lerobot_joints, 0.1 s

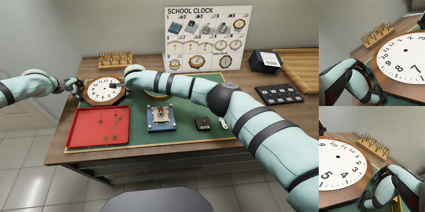R joints 79 13 -71 62 57 -66 98, 609 99 20, 1 26 -97, 100 1 1, 18, tips 17 18 91, 14 60 92, 5 36 62. L joints 67 70 -77 85 80 -35 56, 607 305 19, 1 -25 -97, -100 0 -1, 18, tips 16 -18 90, 14 -60 91, 5 -36 62. Torso joints 227. Base. Head -5 46. Camera 148 -5 521, 58 -6 -81, -8 -100 1
{"right_j1.pos": 79.2, "right_j2.pos": 13.2, "right_j3.pos": -70.9, "right_j4.pos": 62.5, "right_j5.pos": 56.7, "right_j6.pos": -66.4, "right_j7.pos": 98.2, "right_grip.pos": 22, "right_thumb_x.pos": 16.7, "right_thumb_y.pos": 18.3, "right_thumb_z.pos": 91.0, "right_index_x.pos": 13.8, "right_index_y.pos": 60.4, "right_index_z.pos": 91.8, "right_middle_x.pos": 4.7, "right_middle_y.pos": 36.4, "right_middle_z.pos": 61.9, "left_j1.pos": 67.1, "left_j2.pos": 69.6, "left_j3.pos": -76.5, "left_j4.pos": 85.3, "left_j5.pos": 80.1, "left_j6.pos": -34.6, "left_j7.pos": 55.7, "left_grip.pos": 23, "left_thumb_x.pos": 15.7, "left_thumb_y.pos": -17.7, "left_thumb_z.pos": 89.7, "left_index_x.pos": 13.8, "left_index_y.pos": -60.4, "left_index_z.pos": 91.5, "left_middle_x.pos": 4.9, "left_middle_y.pos": -36.5, "left_middle_z.pos": 62.5, "t1.pos": 227.4, "forward.pos": 0.0, "left.pos": 0.0, "turn_left.pos": 0.0, "pan.pos": -4.9, "tilt.pos": 45.9}

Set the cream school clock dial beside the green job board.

{"right_j1.pos": 80.5, "right_j2.pos": 16.7, "right_j3.pos": -71.3, "right_j4.pos": 67.1, "right_j5.pos": 59.3, "right_j6.pos": -68.7, "right_j7.pos": 99.8, "right_grip.pos": 19, "right_thumb_x.pos": 14.7, "right_thumb_y.pos": 21.3, "right_thumb_z.pos": 91.0, "right_index_x.pos": 13.8, "right_index_y.pos": 58.4, "right_index_z.pos": 91.8, "right_middle_x.pos": 5.5, "right_middle_y.pos": 36.0, "right_middle_z.pos": 61.8, "left_j1.pos": 68.2, "left_j2.pos": 71.5, "left_j3.pos": -76.3, "left_j4.pos": 86.6, "left_j5.pos": 82.2, "left_j6.pos": -35.7, "left_j7.pos": 55.0, "left_grip.pos": 27, "left_thumb_x.pos": 13.7, "left_thumb_y.pos": -13.7, "left_thumb_z.pos": 90.7, "left_index_x.pos": 13.8, "left_index_y.pos": -64.4, "left_index_z.pos": 91.5, "left_middle_x.pos": 5.0, "left_middle_y.pos": -36.5, "left_middle_z.pos": 61.9, "t1.pos": 227.1, "forward.pos": 0.1, "left.pos": 0.1, "turn_left.pos": 0.0, "pan.pos": -4.9, "tilt.pos": 45.9}
